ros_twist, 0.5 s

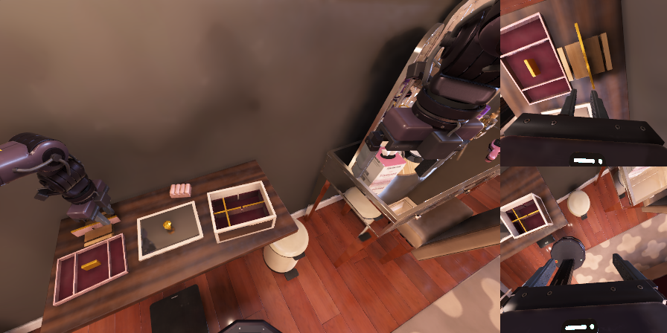R 402 -241 1252, 3 -2 -100, 1 -100 2, 110. L 463 464 944, 0 0 -100, 100 7 0, 26. Base. Head 0 47. Camera 157 25 1534, 66 -1 -75, 0 -100 2

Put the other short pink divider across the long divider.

right_twist: {linear: {x: 0.000, y: 0.000, z: 0.000}, angular: {x: 0.00, y: 0.00, z: 0.00}}
right_gripper: {position: 0.110}
left_twist: {linear: {x: -0.008, y: 0.099, z: -0.028}, angular: {x: 0.00, y: -0.01, z: 0.65}}
left_gripper: {position: 0.026}
cmd_vel: {linear: {x: 0.000, y: 0.000}, angular: {z: 0.000}}
head: {pan: 0.00, tilt: 0.00}
